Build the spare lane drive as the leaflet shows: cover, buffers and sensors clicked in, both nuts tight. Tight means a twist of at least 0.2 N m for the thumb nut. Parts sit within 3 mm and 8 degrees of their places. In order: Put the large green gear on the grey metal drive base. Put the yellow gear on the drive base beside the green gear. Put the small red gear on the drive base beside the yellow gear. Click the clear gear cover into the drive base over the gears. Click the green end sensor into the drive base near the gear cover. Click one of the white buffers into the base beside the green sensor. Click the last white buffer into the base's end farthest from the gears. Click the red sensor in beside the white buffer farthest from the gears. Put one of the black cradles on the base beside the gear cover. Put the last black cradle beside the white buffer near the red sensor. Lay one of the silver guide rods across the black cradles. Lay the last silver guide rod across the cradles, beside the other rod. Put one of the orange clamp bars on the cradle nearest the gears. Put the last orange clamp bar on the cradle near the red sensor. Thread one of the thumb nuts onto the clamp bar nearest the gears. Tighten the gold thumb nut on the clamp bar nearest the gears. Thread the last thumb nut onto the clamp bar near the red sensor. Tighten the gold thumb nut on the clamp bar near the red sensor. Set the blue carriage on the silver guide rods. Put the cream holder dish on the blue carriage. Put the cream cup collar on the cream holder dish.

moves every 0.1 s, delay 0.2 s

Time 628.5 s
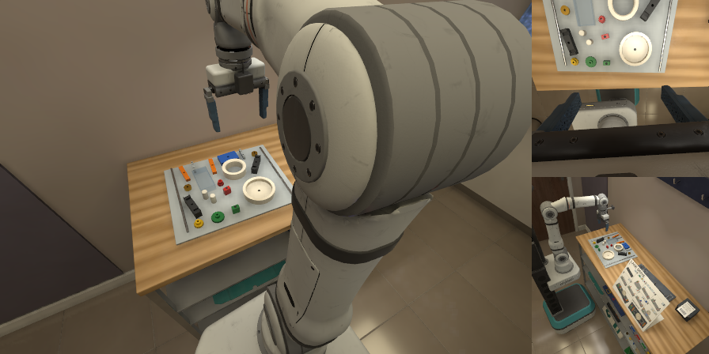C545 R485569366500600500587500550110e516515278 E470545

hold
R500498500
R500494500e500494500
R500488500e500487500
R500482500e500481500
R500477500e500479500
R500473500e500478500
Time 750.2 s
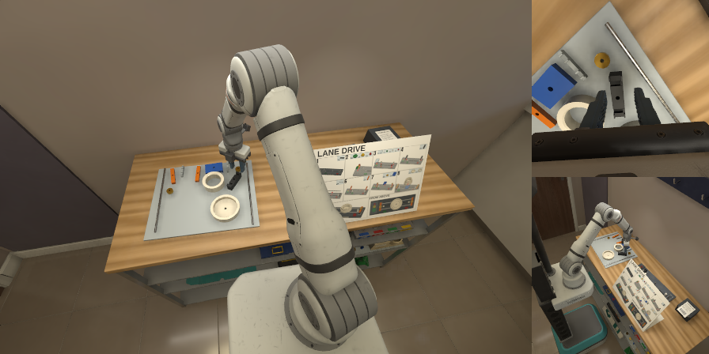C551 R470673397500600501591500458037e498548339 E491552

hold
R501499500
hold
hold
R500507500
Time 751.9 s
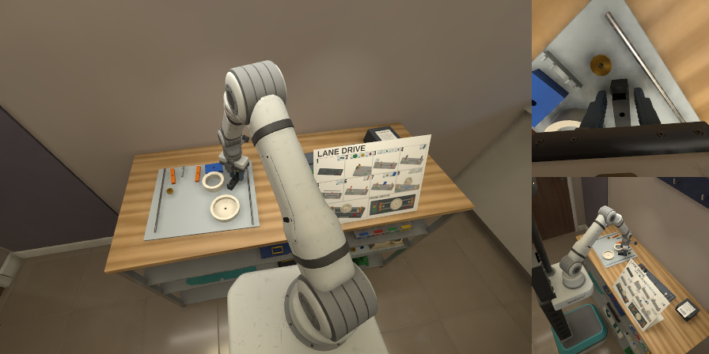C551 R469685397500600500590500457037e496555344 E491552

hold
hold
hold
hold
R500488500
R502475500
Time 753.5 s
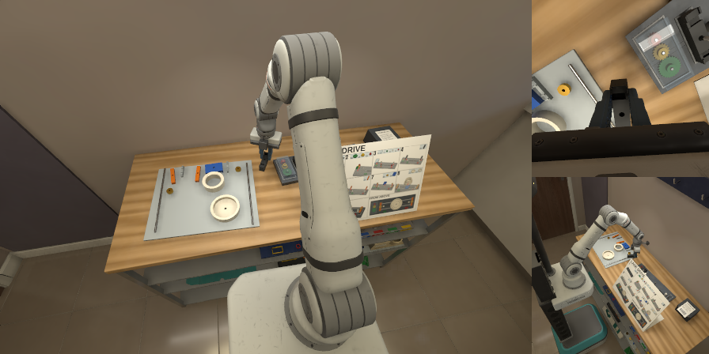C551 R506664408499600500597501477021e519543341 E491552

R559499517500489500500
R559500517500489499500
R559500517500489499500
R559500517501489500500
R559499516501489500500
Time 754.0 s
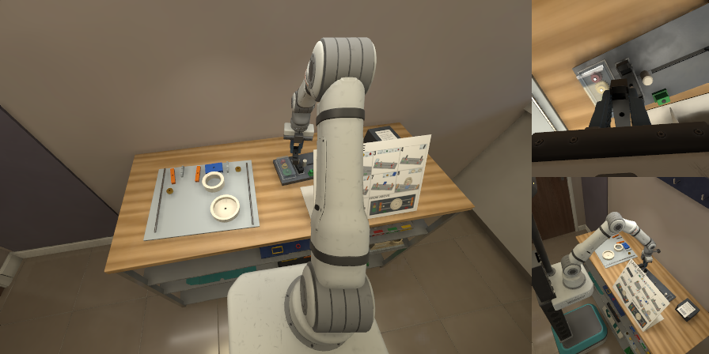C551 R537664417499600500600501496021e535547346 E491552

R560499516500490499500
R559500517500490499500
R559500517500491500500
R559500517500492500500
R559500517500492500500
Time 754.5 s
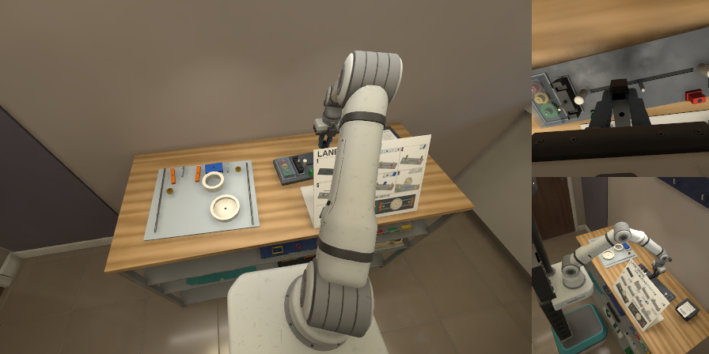C551 R568664426499600500599501515021e551555350 E491552

R558500517500493499500
R556500516501495499500
R549501513
R541502511500499500500
R529504508
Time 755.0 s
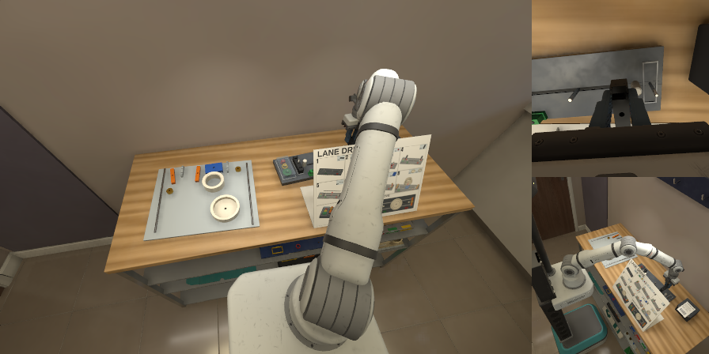C551 R598664434499600500597501526021e566570355 E491552

R519506506
R509504503
hold
hold
hold
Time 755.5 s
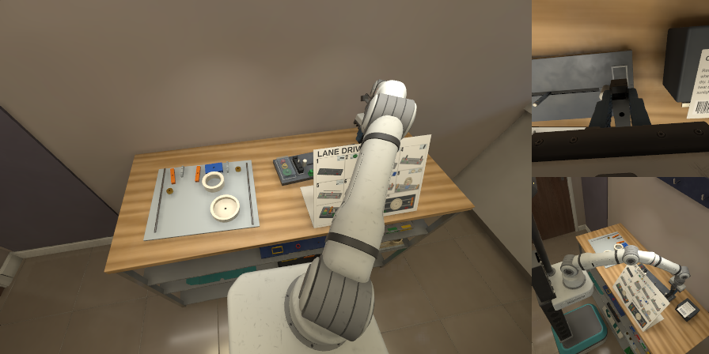C551 R607666437499600500597501526021e571579357 E491552

hold
R500500500
R500502500
R500504500
R500505500501501500500
R500505500
R500505499
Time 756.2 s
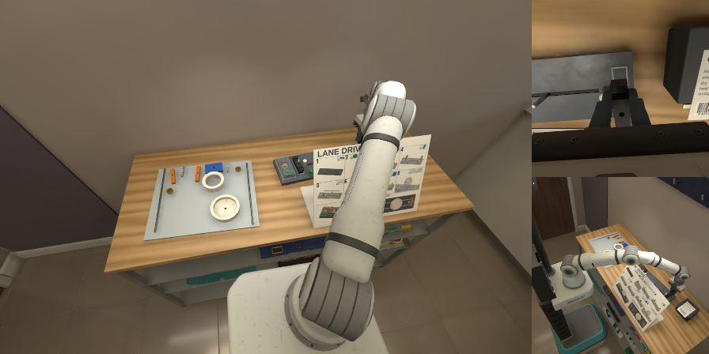C551 R607668437499600500597501525021e571579357 E491552

R500506499
R500506500
R500506500
R500505500
R500506499
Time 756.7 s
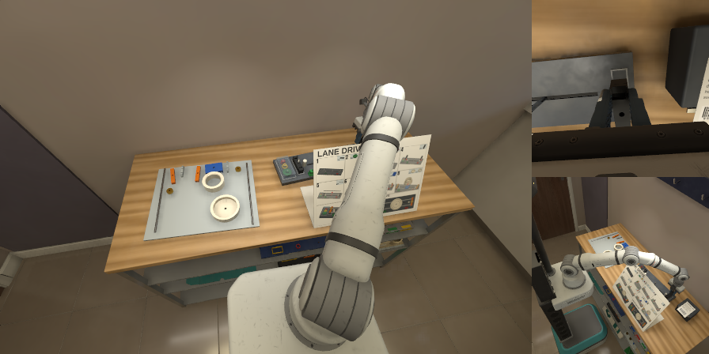C551 R607671437499600501597501525021e571580357 E491552

R500506499
R500506499
R500505500
R499505500
R499505500
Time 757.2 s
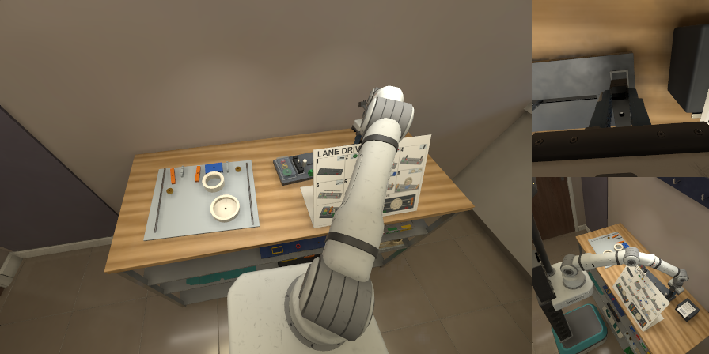C551 R607674437499600500597501525021e572582358 E491552

R500505500
R500505500
R500505500
R500506499
R500506500
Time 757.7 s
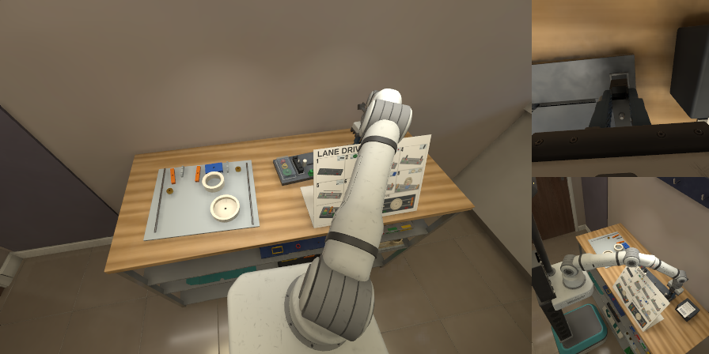C551 R607677437499600500597501525021e572584358 E491552

R500506500
R500505500
R500505499
R500505499
R500505500
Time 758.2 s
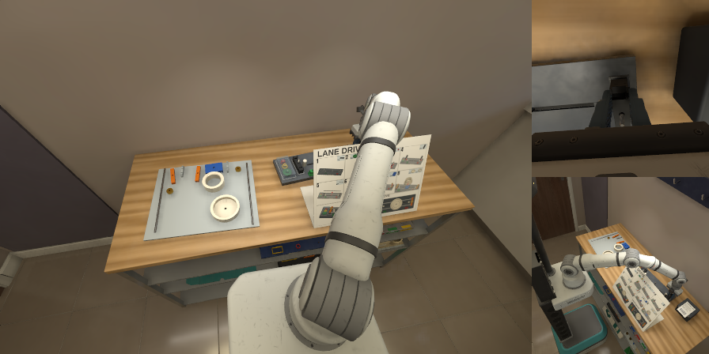C551 R607680437499600501597501525021e572585359 E491552

R500504500
hold
hold
R500502500500500500510
R500502500500500500509
hold
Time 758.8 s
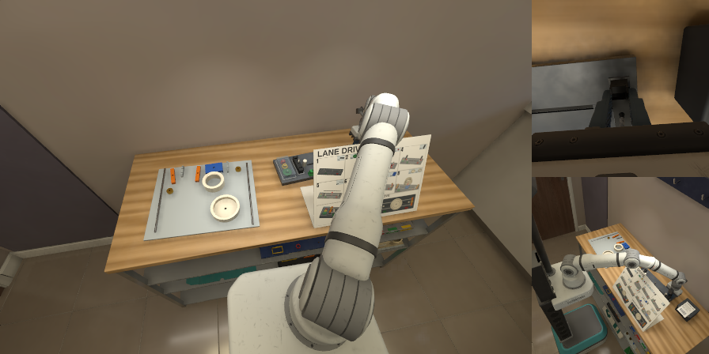C551 R607681437500600500597500525021e572586359 E491552

hold
hold
hold
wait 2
R500488500
R498476499
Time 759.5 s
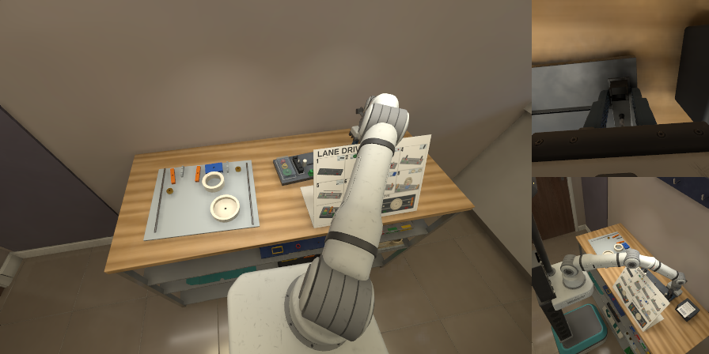C551 R607682437500600500597500525030e572587359 E491552

R489465497
R476464495
R460473493
R448486489500501500492
R442495488
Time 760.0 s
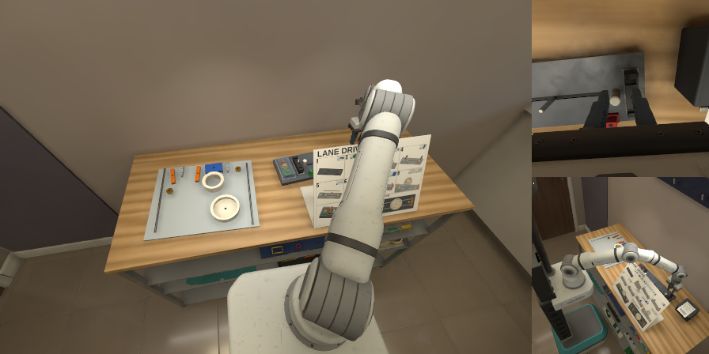C551 R597668435500600501597500525030e566572356 E491552

R442499488500501500500
R442501488499502500500
R441501487
R441500485500501501500
R443500482500502501500
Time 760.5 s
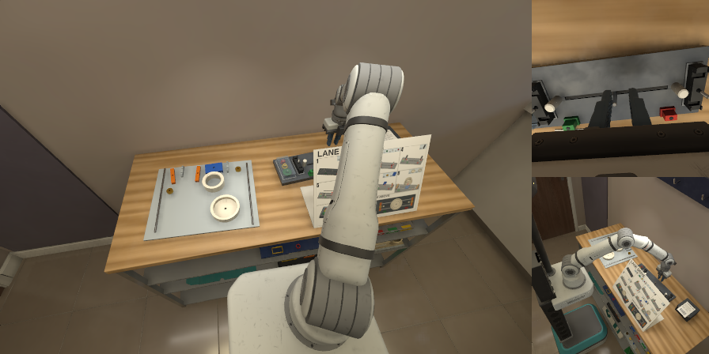C551 R567667429500600500597500522022e550558353 E491552

R445500479
R445501476500502500500
R447501471
R450500467500502501500
R453500464
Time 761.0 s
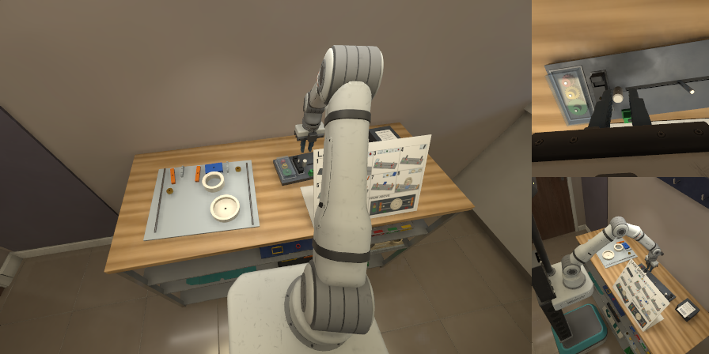C551 R538667417500600501598500519022e535548347 E491552

R455500461499502500500
R457500457499502500500
R460500455
R464501452500501501500
R466501451500502501500
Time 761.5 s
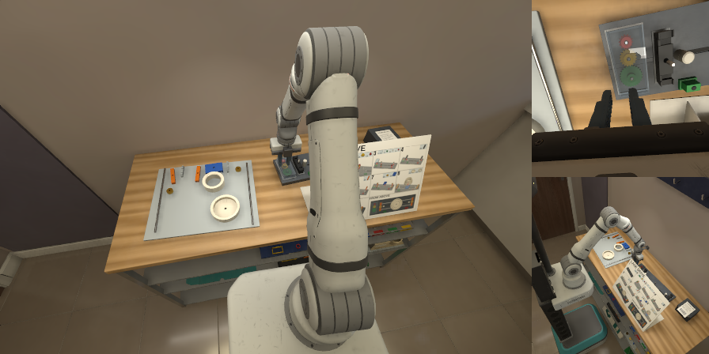C551 R515668396500600501599500516022e523538337 E491552

R466500450
R466500451500501500500
R467501451
R469501453499501500500
R473503459
